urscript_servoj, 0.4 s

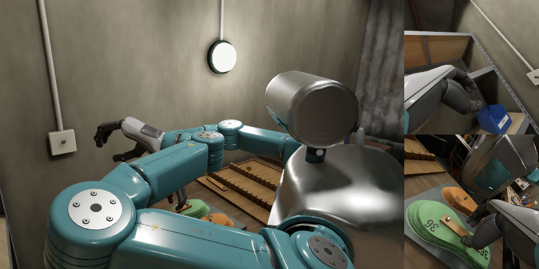R joints 101 24 -98 58 128 -103 -118, 509 -177 87, -1 0 -100, -90 45 1, 32, tips 15 23 124, 24 70 125, 7 71 126. L joints 120 33 -83 136 22 -115 100, 506 125 392, 83 5 -55, -53 -25 -81, 31, tips 15 -24 124, 24 -70 125, 6 -70 125. Torso joints 266. Base. Camera 101 594 614, 35 -89 -30, -93 -37 0
servoj([1.7580, 0.4238, -1.7189, 1.0110, 2.2359, -1.7981, -2.0627]) # right
rq_move(169) # right
set_thumb([0.015, 0.023, 0.124]) # right
set_index([0.024, 0.070, 0.125]) # right
set_middle([0.007, 0.071, 0.126]) # right
servoj([2.0926, 0.5725, -1.4552, 2.3704, 0.3834, -2.0061, 1.7425]) # left
rq_move(172) # left
set_thumb([0.015, -0.024, 0.124]) # left
set_index([0.024, -0.070, 0.125]) # left
set_middle([0.006, -0.070, 0.125]) # left
set_torso([0.266])
set_base([0.000, 0.000, 0.0000])

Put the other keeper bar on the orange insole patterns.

servoj([1.8350, 0.7793, -1.7136, 1.2156, 2.3159, -1.6593, -1.7597]) # right
rq_move(167) # right
set_index([0.024, 0.071, 0.125]) # right
set_middle([0.007, 0.071, 0.125]) # right
servoj([2.0952, 0.5719, -1.4526, 2.3702, 0.3863, -2.0073, 1.7410]) # left
rq_move(171) # left
set_thumb([0.015, -0.023, 0.125]) # left
set_middle([0.006, -0.071, 0.125]) # left
set_torso([0.265])
set_base([0.000, 0.000, -0.0003])
